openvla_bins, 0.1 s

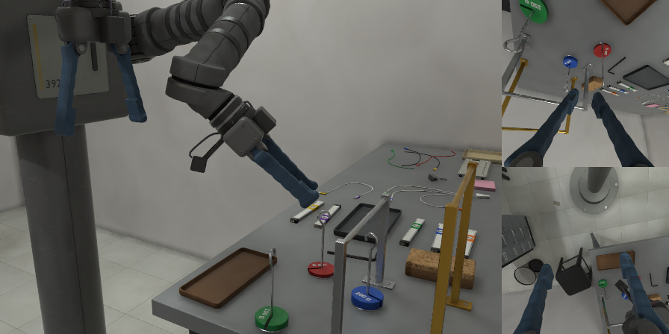R -226 -71 680, 0 96 26, 53 -22 82, 124. L 90 40 722, 70 69 16, 10 -31 94, 26. Camera 398, 0 -96 -26

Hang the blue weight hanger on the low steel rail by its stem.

128 128 128 128 128 128 255 132 143 127 124 140 123 54
